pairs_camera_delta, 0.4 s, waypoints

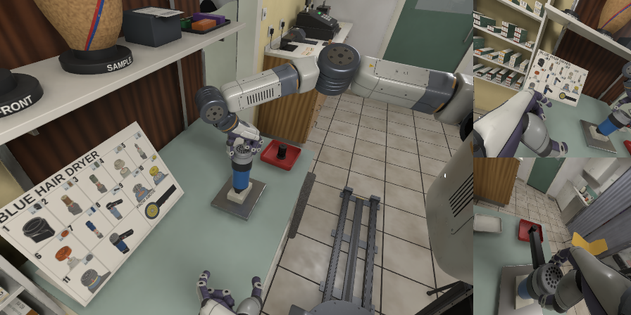R 18 -16 771, -3 76 64, 89 -27 37, 59, tips 15 10 125, 24 84 126, 6 84 126, -10 44 56, -22 42 51. L -11 221 446, 7 -17 98, 99 9 -6, 52, tips 15 -1 124, 15 -92 125, 6 -43 75, -10 -40 66, -22 -39 59. Base. Camera 688, 3 -77 -64

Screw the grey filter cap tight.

R: position x=-1 y=+0 z=+0 rotation rx=-0.2 ry=+4.7 rz=+4.1 grip=+7 thumb thumb_x=+0 thumb_y=-4 thumb_z=+0 index index_x=+0 index_y=+5 index_z=+0 middle middle_x=+0 middle_y=+5 middle_z=+0 ring ring_x=+0 ring_y=+0 ring_z=+0 little little_x=+1 little_y=-1 little_z=+1 | L: position x=+0 y=+0 z=+0 grip=+1 thumb thumb_x=+0 thumb_y=+0 thumb_z=+0 middle middle_x=-1 middle_y=+0 middle_z=-1 ring ring_x=+0 ring_y=-1 ring_z=-1 little little_x=+0 little_y=+0 little_z=+0 | base forward=+0 left=+0 turn_left=+0.0
